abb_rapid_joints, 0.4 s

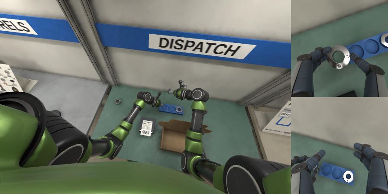R joints 1 1 115 46 -87 59, 592 -123 1114, 73 16 -67, 33 -93 14, 72, tips 0 -45 146, 12 44 146, -12 44 147. L joints -20 1 96 39 -74 69, 539 -8 968, 53 -15 -84, -40 -91 -10, 48, tips 0 33 144, 12 -28 146, -12 -36 146. Torso joints 789. Base. Camera 100 13 1779, 49 9 -86, 19 -98 0
T_ROB_R: MoveAbsJ [0.5,1.2,114.8,46.3,-87.4,59.1], vmax, fine, tool0;
T_ROB_R: g_MoveTo 72.1;
T_ROB_R: Set_thumb [0.0,-45.4,145.7];
T_ROB_R: Set_index [11.5,43.6,146.3];
T_ROB_R: Set_middle [-11.5,43.9,146.7];
T_ROB_L: MoveAbsJ [-19.8,1.3,95.9,39.1,-73.7,68.9], vmax, fine, tool0;
T_ROB_L: g_MoveTo 47.5;
T_ROB_L: Set_thumb [0.0,32.5,144.2];
T_ROB_L: Set_index [11.5,-27.9,146.2];
T_ROB_L: Set_middle [-11.5,-36.3,146.4];
Set_torso [789.4];
Set_base [0.0,0.0,0.0];

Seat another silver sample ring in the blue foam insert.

T_ROB_R: MoveAbsJ [0.5,1.1,114.9,46.4,-87.4,59.1], vmax, fine, tool0;
T_ROB_R: Set_thumb [0.0,-45.2,145.7];
T_ROB_R: Set_middle [-11.5,44.5,146.7];
T_ROB_L: MoveAbsJ [-26.8,5.8,86.5,39.8,-68.9,66.6], vmax, fine, tool0;
T_ROB_L: g_MoveTo 32.8;
T_ROB_L: Set_thumb [0.0,1.5,134.1];
T_ROB_L: Set_index [11.5,-5.8,139.0];
T_ROB_L: Set_middle [-11.5,-4.3,137.4];
Set_base [0.0,-0.1,0.0];
